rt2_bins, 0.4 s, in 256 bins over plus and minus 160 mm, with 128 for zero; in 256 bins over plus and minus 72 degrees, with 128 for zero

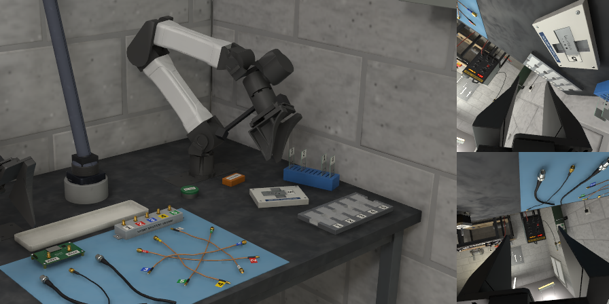R 287 -321 113, 79 22 -57, -23 97 5, 75. L 292 315 110, 73 -13 -66, -17 91 -37, 41. Camera 1445 -856 695, -70 63 -33, 66 75 2

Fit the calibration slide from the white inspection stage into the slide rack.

0 128 128 128 128 128 128 0 136 131 113 158 144 103 116
